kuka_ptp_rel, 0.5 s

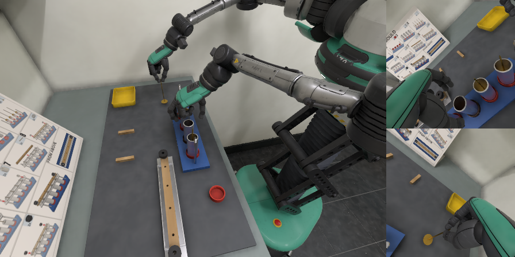R joints 98 59 -104 89 69 -48 40, 604 -310 136, 1 0 -100, 100 0 1, 0, tips 15 38 124, 17 53 126, 7 43 72, -10 40 64, -22 39 58. L joints 96 17 -100 91 55 -68 75, 536 -55 141, 0 0 -100, -99 16 0, 65, tips 15 -7 125, 23 -87 126, 6 -86 126, -10 -40 66, -22 -39 60. Torso joints 311. Base. Camera 619 401 551, -15 -69 -71, -98 21 0

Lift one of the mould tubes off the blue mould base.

L: PTP_REL {A1 -1.47, A2 -0.21, A3 -0.74, A4 -0.48, A5 -1.63, A6 0.95, A7 0.69}
L: GRIP(53.4)
L: SET_thumb({thumb_x -0.2, thumb_y -6.3, thumb_z 0.0})
L: SET_index({index_x 0.0, index_y 6.1, index_z 0.0})
L: SET_middle({middle_x 0.0, middle_y 6.9, middle_z -0.5})
